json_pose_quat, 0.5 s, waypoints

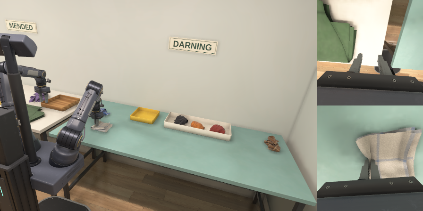R 542 -60 14, 0 0 -100, 1 -100 0, 4. L 463 363 182, 0 0 -100, 0 -100 0, 40. Base. Camera -740 -907 861, 89 23 -40, 28 -96 8
{"right": {"position": [0.542, -0.060, 0.014], "rotation": [0.002, -1.000, -0.003, -0.002], "gripper": 0.004}, "left": {"position": [0.463, 0.363, 0.182], "rotation": [0.000, -1.000, -0.002, 0.001], "gripper": 0.040}, "base": [0.000, 0.000, 0.000]}

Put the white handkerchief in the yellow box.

{"right": {"position": [0.541, -0.064, 0.043], "rotation": [-0.042, -0.999, -0.003, 0.001], "gripper": 0.005}}
